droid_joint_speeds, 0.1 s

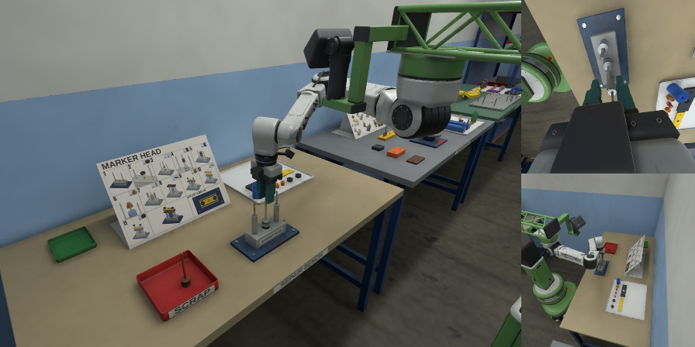R joints 11 93 -104 134 82 -78 25, 609 287 972, 0 0 -100, 99 15 0, 29. Torso joints 461. Base. Camera -83 773 1484, 74 -50 -45, -56 -83 0

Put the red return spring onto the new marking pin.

[0.07, 0.11, 0.19, 0.02, 0.21, -0.06, -0.08, 0.69, 0.000, 0.000, 0.000, 0.00]
